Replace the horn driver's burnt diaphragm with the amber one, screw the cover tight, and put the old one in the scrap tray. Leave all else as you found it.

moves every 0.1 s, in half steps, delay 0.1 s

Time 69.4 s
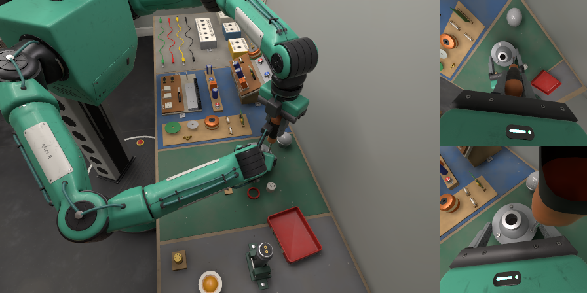C552 R534660371524571566594500466098e433622301 L540622361500600500583500445029e497562444

L496490502500428498500
L498480504498476500500
L500480504498538500500e498502494
L500486506500590500500e499508492
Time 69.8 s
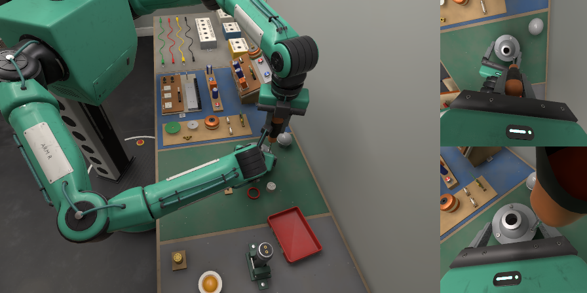C552 R534660371524571566594500466098e433622301 L539620360500600500598500479029e496560444

L503494508500614500500e504514494
L507496510500616502500e504520498
L509498513500616502500e506520500
L509500515500618500500e508516501
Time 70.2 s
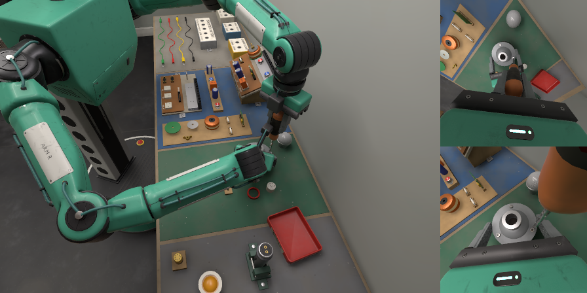C552 R534660371524571566594500466098e433622301 L540619361500600500561500421029e497562445

L509500517500618500500e509516507
L509498521500618500500e511514509
L508498524500618500500e513512515
L504498526500618502500e513512519
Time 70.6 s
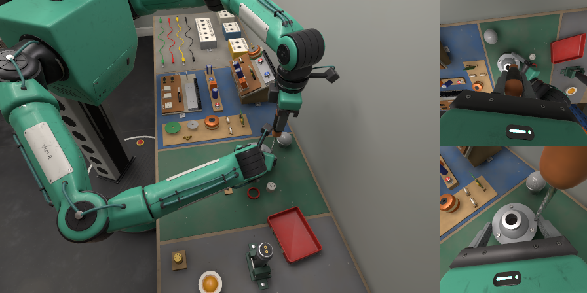C552 R534660371524571566594500466098e433622301 L543619364500600500479500402029e499563448

L502498530500618502500e516508523
L498500530500618500500e516506527
L494500530500618500500e516506529
L490498529500618502500e514508529
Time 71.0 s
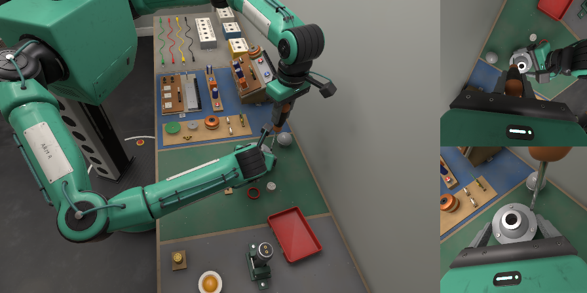C552 R534660371524571567594500466098e433622301 L544619369500600500412500453029e503564454

L486498525500618502500e514510527
L484500523500618500500e514510525
L483498521500618500500e512510523
L481498517500618502500e509512515
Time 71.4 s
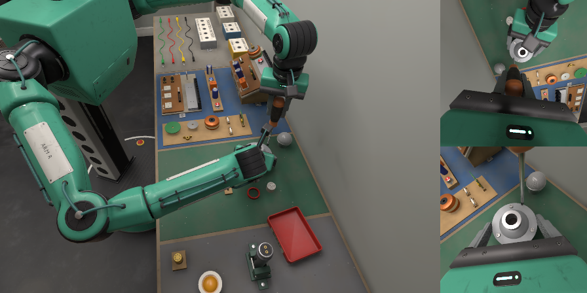C552 R534660371524571567594500466098e433622301 L541620374500600500407500536029e506565462

L483498513500618502500e507514514
L483498511500618500500e507512512
L487498509500618500500e505512510
L488500507500618502500e504516502
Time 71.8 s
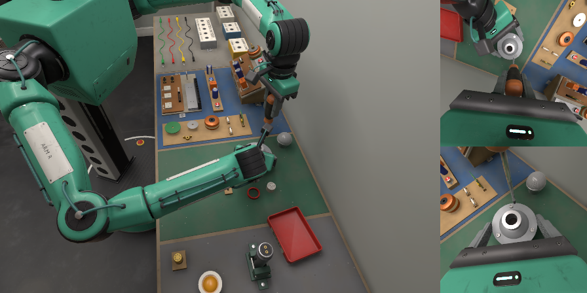C552 R534660371524571567594500466098e433622301 L538620377500600500468500595029e508566466

L490504505500618502500e504518502
L494508504500608500500e504518502
L496506504498570500500e502510502
hold
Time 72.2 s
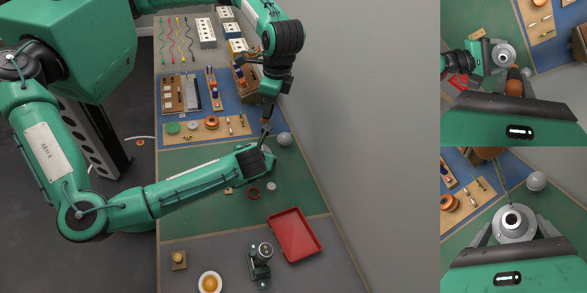C552 R534660371524571567594500466098e433622301 L536621378500600500549500587029e509569467

L498498504500504500500
hold
hold
L500502504
L500506504
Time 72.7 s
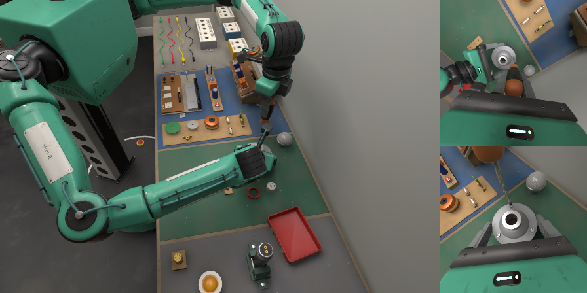C552 R534660371524571567594500466098e433622301 L536622378500600500559500581029e510569468

L500506504
L498504504500492500500
L498504504500452500500
L500504502500408498500
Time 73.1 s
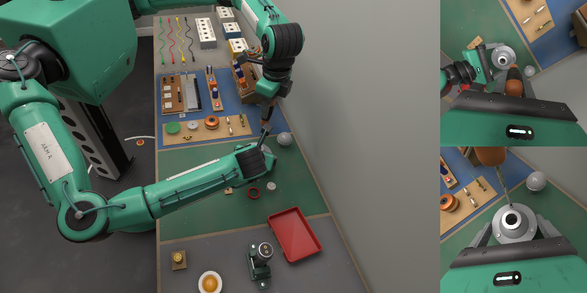C552 R534660371524571567594500466098e433622301 L536623378500600500557500582029e510570468

L500504502500384498500e497494492
L500504502500378498500
L500502502500378498500e495488492
L500500502500378498500
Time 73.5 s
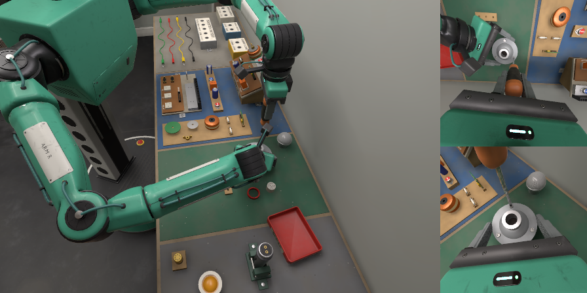C552 R534660371524571567594500466098e433622301 L536623378500600500485500599029e510568468

L500500502500378498500e494486494
L500500502500378498500
L500500502500380498500e493486492
L500500504500380498500
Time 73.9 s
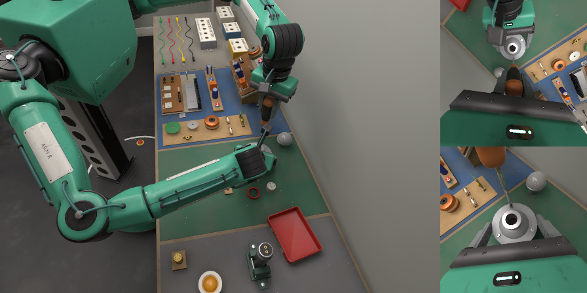C552 R534660371524571567594500466098e433622301 L536623378500600500413500550029e509565467

L500500504500378498500e494486494
L500500504500378498500
L498500502500380498500e493488490
L498500502500380498500
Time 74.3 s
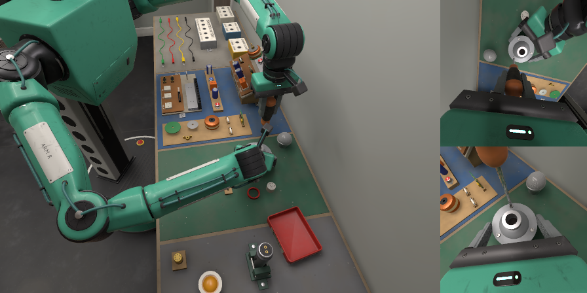C552 R534660371524571567594500466098e433622301 L537623378499600500407499464029e507562467

L498500502500380498500e491482489
L500500504500378498500
L500500504500378498500e491484489
L500500504500380498500
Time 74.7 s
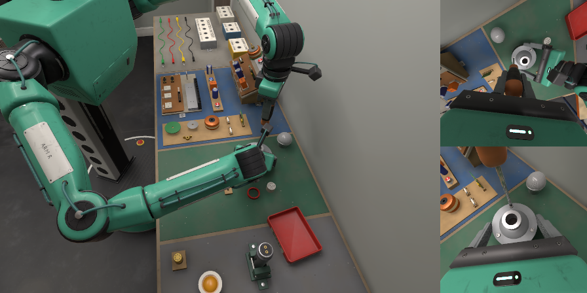C552 R534660371524571567594500466098e433622301 L537623378500600500468500405029e506557466

L498500502500380498500e489482487
L498500502500378498500
L498500502500378498500e487480485
L498498502500388498500
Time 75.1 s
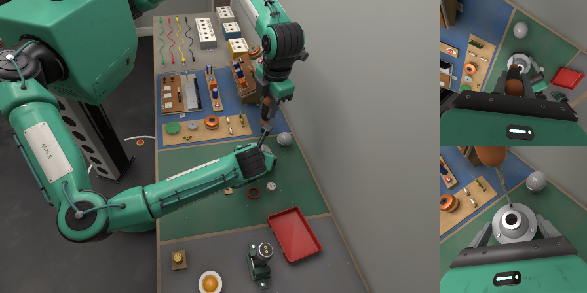C552 R534660371524571567594500466098e433622301 L537623378500600500563500422029e503552464

L498492502500436498500
L498486504500492500500
L500486504500552500500e504508500
L500492504500596500500e508518501
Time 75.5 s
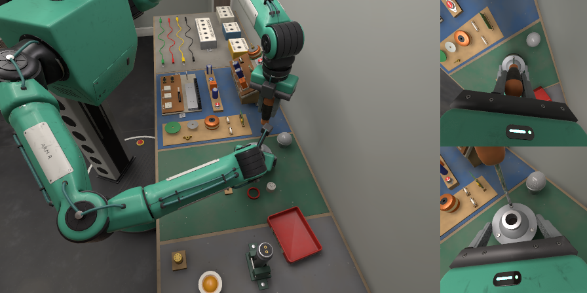C552 R534660371524571567594500466098e433622301 L536622378500600500587500450029e502550464

L500498502500616500500e512526503
L498498502500618500500
L498498502500618502500e512528501
L498498502500620502500
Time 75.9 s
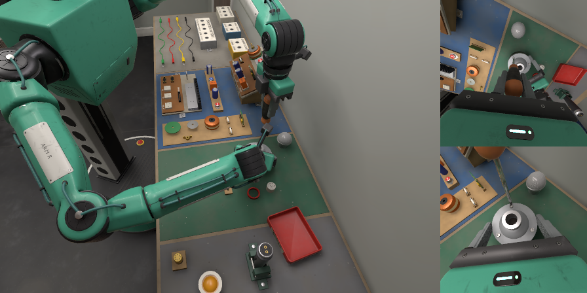C552 R534660371524571567594500466098e433622301 L537621378500600500527500404029e504553466

L500496502500620502500e508526499
L500498502500618500500
L498498502500618500500e506520500
L498498502500620500500
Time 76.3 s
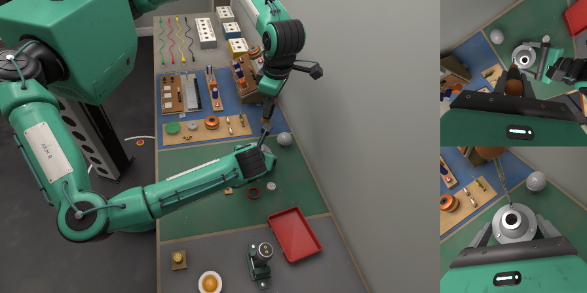C552 R534660371524571567594500466098e433622301 L537621378500600500444500417029e506558466

L498496502500620500500
L498498502500620502500e506524498
L498500502500620502500
L496498502500620500500e504516496
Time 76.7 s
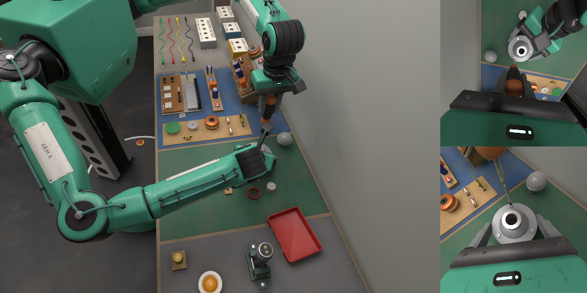C552 R534660371524571567594500466098e433622301 L537621378500600500400500491029e508562467

L496498504500620500500
L498496502500620500500e504518496
L498498504500618500500
L498498502500618500500e502512496
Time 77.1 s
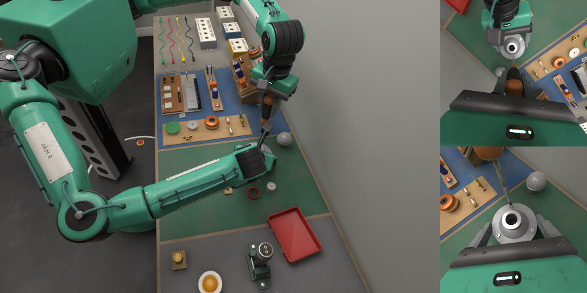C552 R534660371524571567594500466098e433622301 L537621378500600500438500578029e509566468

L498500504500620502500
L498498502500620502500e502516496
L498498504500620500500
L498496504498612500500e504514498
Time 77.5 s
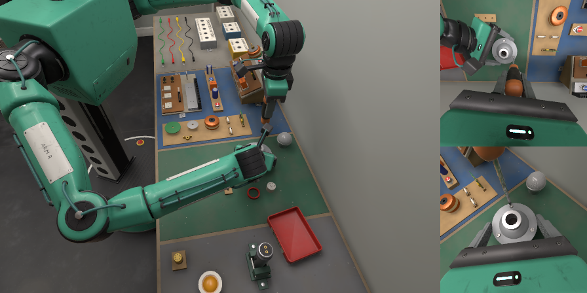C552 R534660371524571567594500466098e433622301 L536621378500600500510500600029e509568468

L498498504500570500500
L498498502500526500500
L498498502
hold
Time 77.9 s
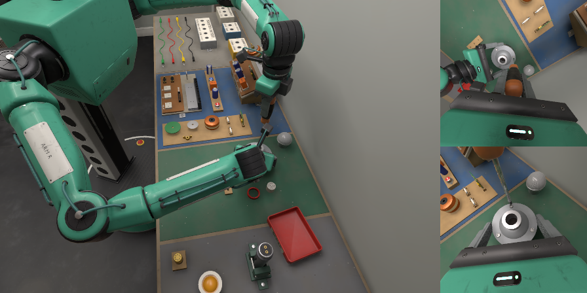C552 R534660371524571567594500466098e433622301 L536621378500600500559500581029e510570468

L498498504500500500500
hold
L498500502
L498504502
L498508502
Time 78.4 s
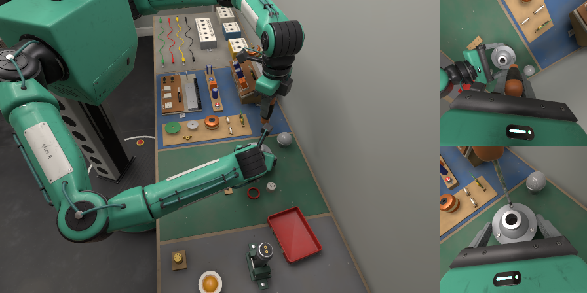C552 R534660371524571567594500466098e433622301 L536622378500600500559500581029e510570468

L498508502
L500504502500474500500
L500502504500426500500e498496494
L500502504500392500500
